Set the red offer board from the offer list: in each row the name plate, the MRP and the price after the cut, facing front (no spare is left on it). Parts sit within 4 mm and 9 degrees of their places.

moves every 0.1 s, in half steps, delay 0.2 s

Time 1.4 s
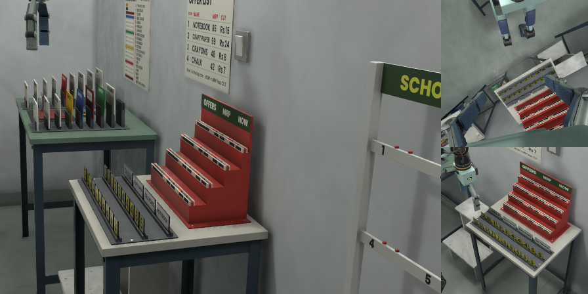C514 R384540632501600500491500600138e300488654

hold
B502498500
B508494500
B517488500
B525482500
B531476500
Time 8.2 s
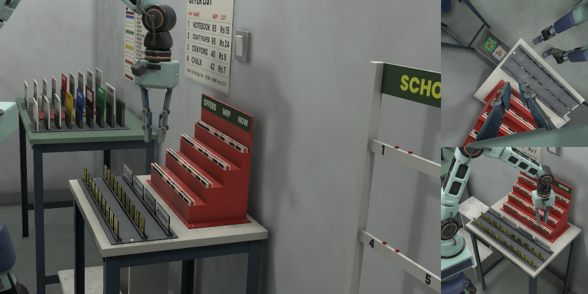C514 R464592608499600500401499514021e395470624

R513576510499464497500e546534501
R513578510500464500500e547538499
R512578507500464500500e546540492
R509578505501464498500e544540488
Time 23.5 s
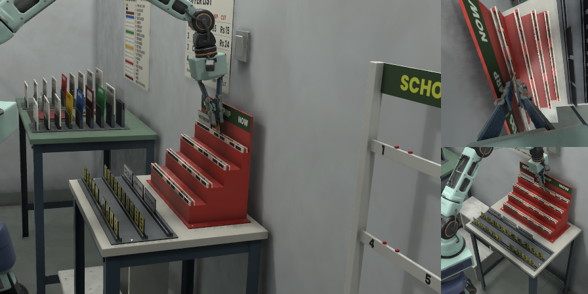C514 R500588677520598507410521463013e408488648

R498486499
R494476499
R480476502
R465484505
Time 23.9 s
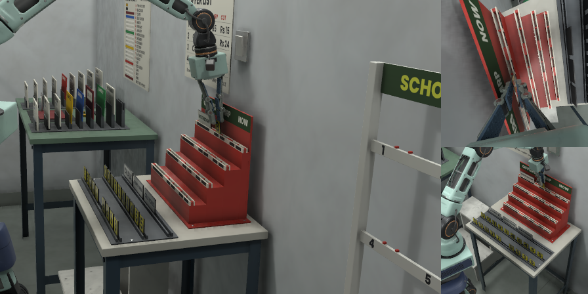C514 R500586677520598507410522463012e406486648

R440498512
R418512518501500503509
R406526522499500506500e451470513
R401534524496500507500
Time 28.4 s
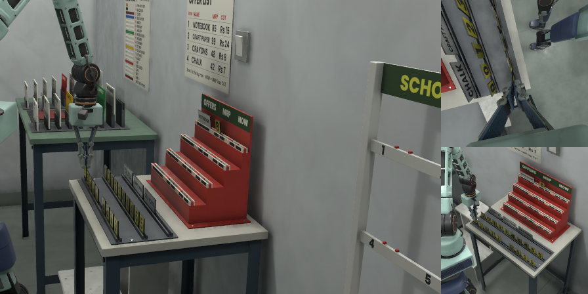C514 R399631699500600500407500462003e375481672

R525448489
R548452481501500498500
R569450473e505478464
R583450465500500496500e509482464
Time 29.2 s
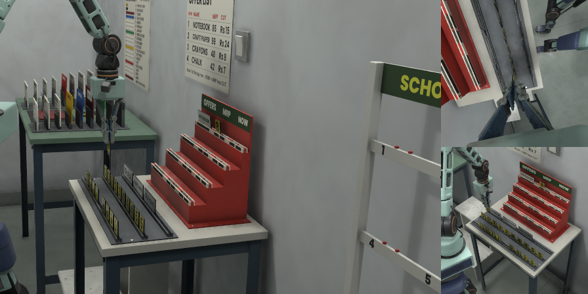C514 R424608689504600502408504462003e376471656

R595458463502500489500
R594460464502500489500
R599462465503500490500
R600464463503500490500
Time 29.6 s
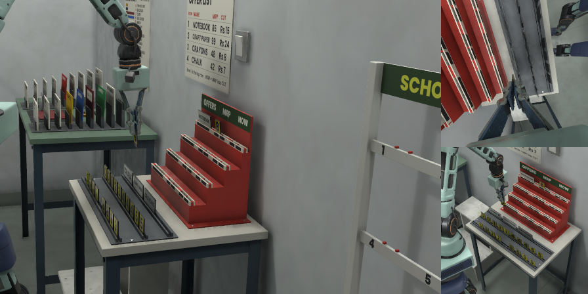C514 R445599681511599504408511462003e381469649

R600464463503500490500e529508486
R601464466503500490500
R601466468502500492500
R602470467501500494500
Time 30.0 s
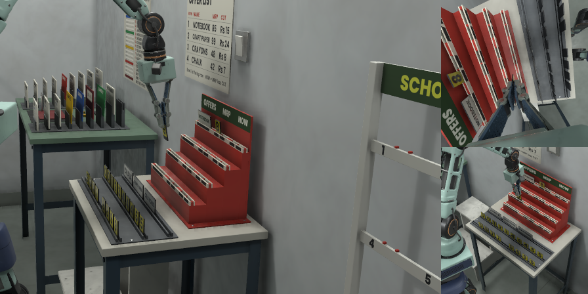C514 R467591674517598507409518463003e388471645

R603472469501500494500
R601476473
R594482481
R579492488
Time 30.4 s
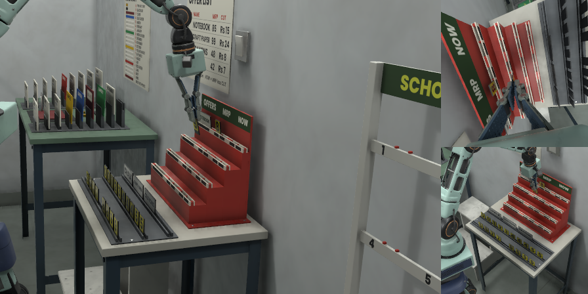C514 R490584667520598507410521462003e399478643

R555498497e534534506
R531502502
R515502502
R506502501501502498500
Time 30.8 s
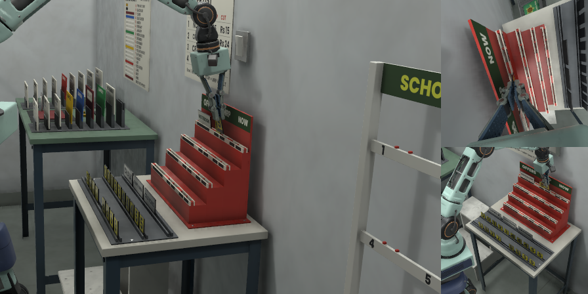C514 R503583666520598507410521462003e408485644

R502500501
hold
hold
hold
R502508501
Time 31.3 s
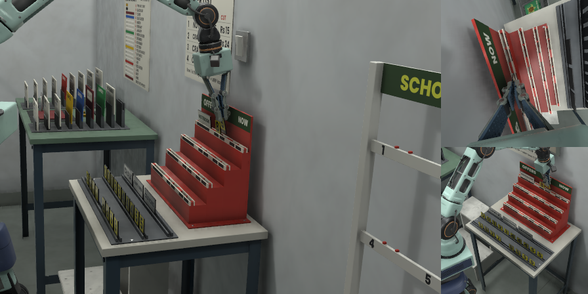C514 R504584667521598507410522463003e408486644

R503514502
R503516502
R502514501
R500512500
R500508500500498500510
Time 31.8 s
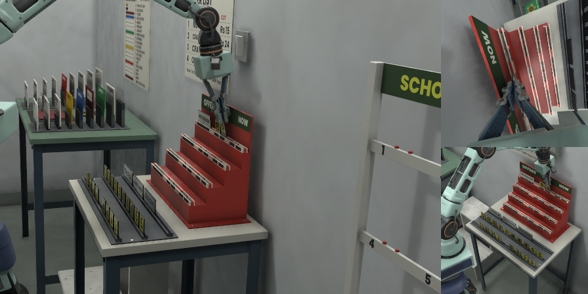C514 R504586667521598507410522463003e409487644

R500504500500498500506
R500502500
hold
R500498500
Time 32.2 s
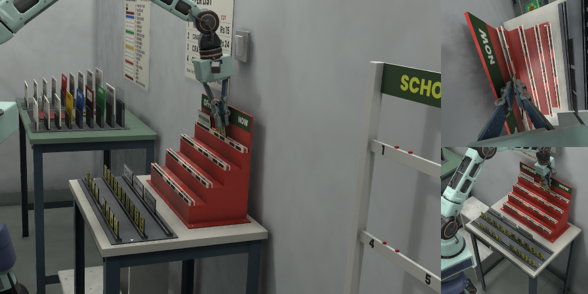C514 R504588667521598508410522462012e410488644

R497486498
R492476498
R479474497
R464484498499500502500
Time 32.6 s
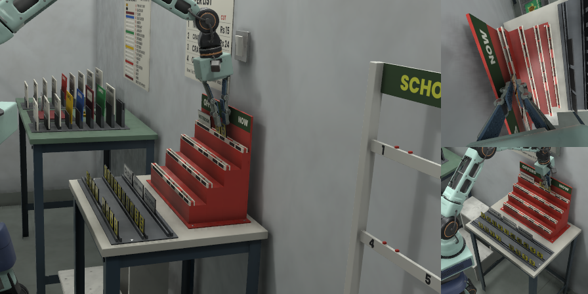C514 R503585667521598508410522462012e408486643

R441500498
R419520497498500503509
R403532497499500506500
R398540497498500508500e455470506
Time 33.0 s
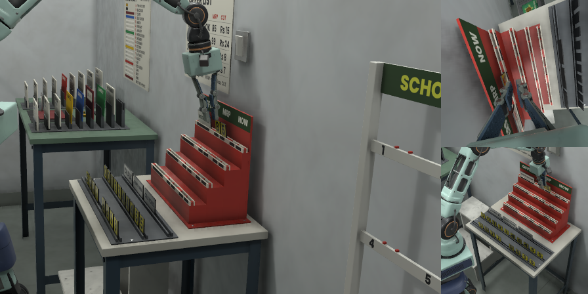C514 R491585666520598507410521462014e400478642

R397544498497500510500
R398548501496500511500
R400550498496500511500
R400552498496500511500
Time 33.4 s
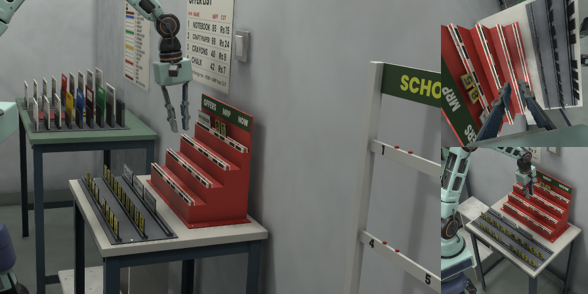C514 R469595665514599505409515462021e391472643

R401552500496500511500
R402552499496500511500
R404554498496500511500
R404556498497500510500e492504521
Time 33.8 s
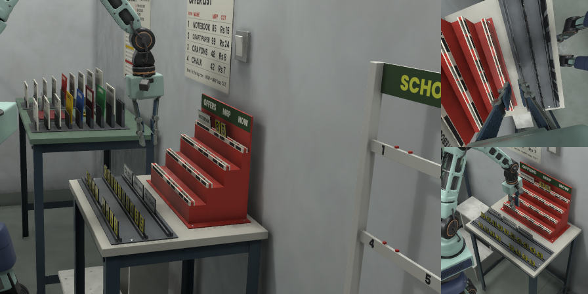C514 R447607664507600502408507462021e387471644

R403558500498500508500
R406558499497500505500
R416558498498500503500
R425556498
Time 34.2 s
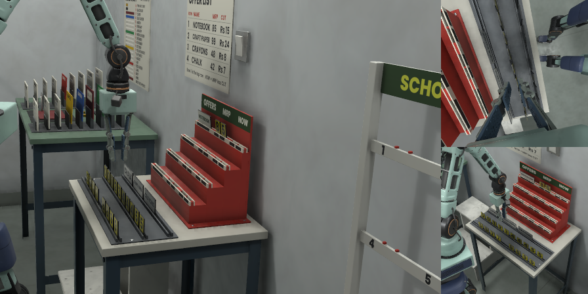C514 R426619663501600500408501462021e386472649

R449544501
R470532499
R487518499
R496508500
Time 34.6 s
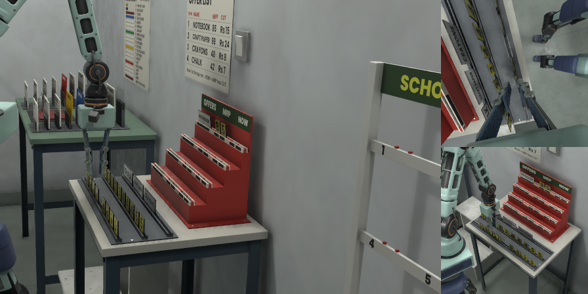C514 R415629663501600499408501462021e389476653

hold
R500502500
hold
R500500500
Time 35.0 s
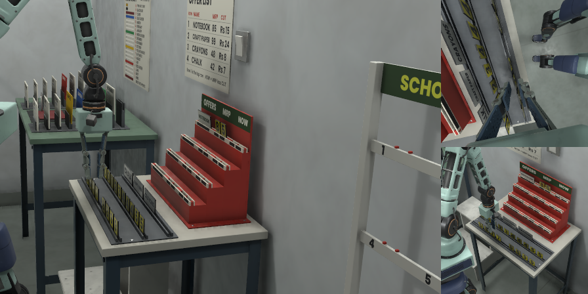C514 R414631663501600500408500462021e390476653

R500500500
R500506500
R499514502
R501522503
R502524501
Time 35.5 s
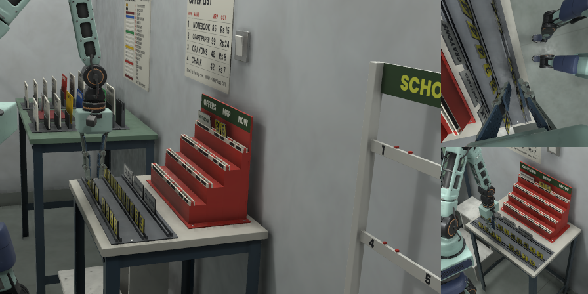C514 R414632663501600500408500462021e392478654

R501520498
R500512500
hold
hold
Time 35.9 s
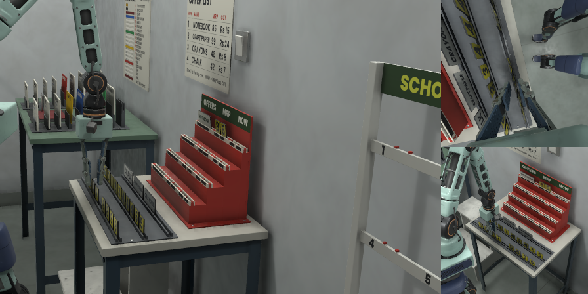C514 R414636663500600499408500462021e395481655

R500500500502500501479
hold
hold
hold
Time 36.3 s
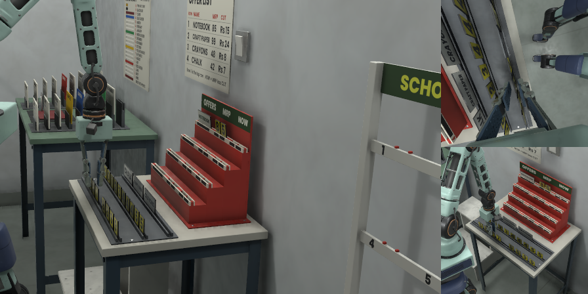C514 R414637663500600500408500462014e396481654

hold
hold
R500498500
R500488500
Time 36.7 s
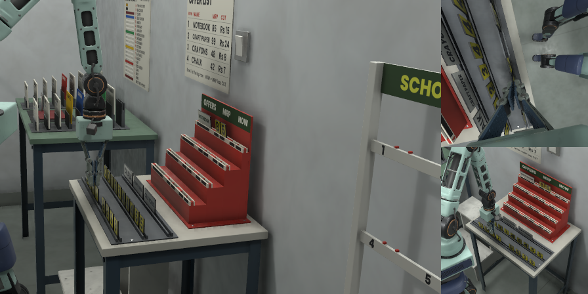C514 R414637663500600500408500462003e396481654

R503476499
R514466496
R527458493
R552450491499500497500e473474482
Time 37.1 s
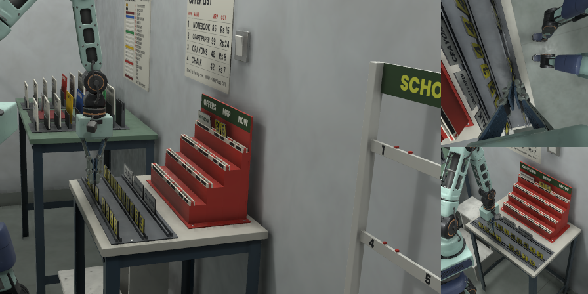C514 R414633663500600500408500462003e393478652

R571444485e479476481
R581444484500500496500e489480475
R587446481501500494500e495486472
R592450481502500492500e499490474
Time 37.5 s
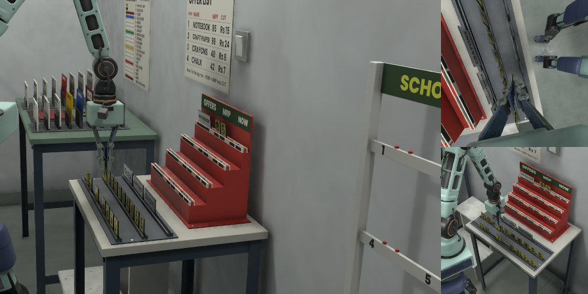C514 R427621661502600500408502462003e389472647

R592450484503500490500e502492476
R592452481503500490500e506494478
R592452481503500490500e509498480
R593454482504500489500e513502482
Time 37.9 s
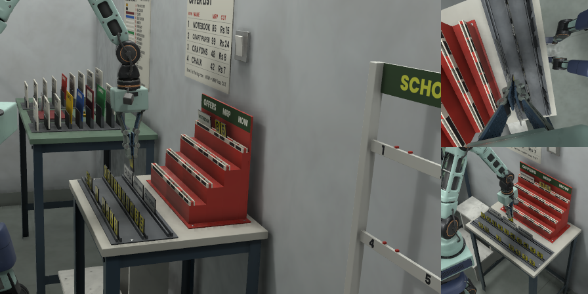C514 R447610657507600502408508462003e390471641

R595454483504500489500
R595454483503500490500
R595456483502500492500
R594458485502500492500
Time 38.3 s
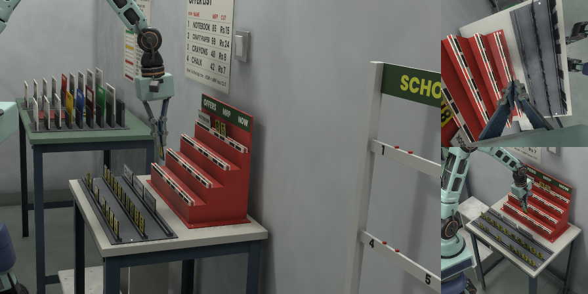C514 R467599654514599505409515462003e394472637

R596458486502500492500
R596462486501500494500
R598464487501500494500
R592470488
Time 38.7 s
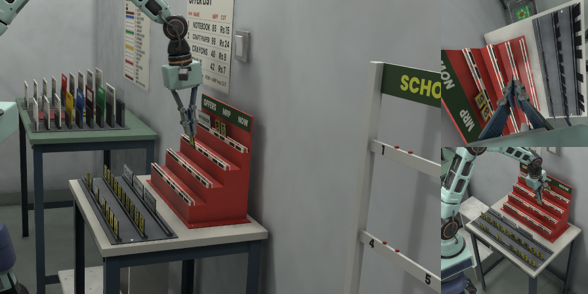C514 R488590651519598507410520462003e402477635

R579476490e543542502
R559486497
R538494501
R520498502
